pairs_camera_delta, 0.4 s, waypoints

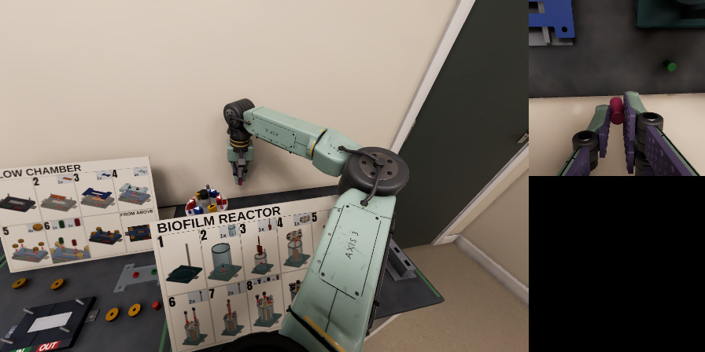R -91 3 670, -9 73 68, -98 5 -18, 12. Base. Camera 543, 0 -80 -60

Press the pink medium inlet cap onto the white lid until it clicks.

position x=+0 y=-55 z=-47 rotation rx=-0.2 ry=+0.1 rz=-0.2 grip=-12 | base forward=+0 left=+0 turn_left=+0.0
